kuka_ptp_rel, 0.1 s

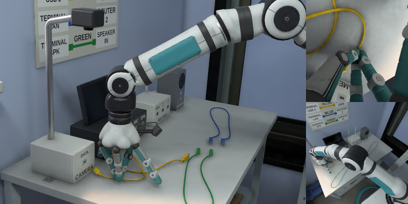R joints -30 56 65 0 59 -49, 650 347 870, 0 0 -100, 19 98 0, 0, tips 0 -5 148, 106 -34 135, 6 3 150, -5 3 150, -106 -35 134. Torso joints 669. Camera 128 1145 1376, 45 -84 -30, -87 -49 5

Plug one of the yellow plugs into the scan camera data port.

PTP_REL {A1 -0.12, A2 -0.29, A3 0.74, A4 0.00, A5 -0.45, A6 0.12}
GRIP(16.8)
SET_index({index_x -1.5, index_y 0.5, index_z 0.3})
SET_little({little_x 1.9, little_y 0.6, little_z 0.4})
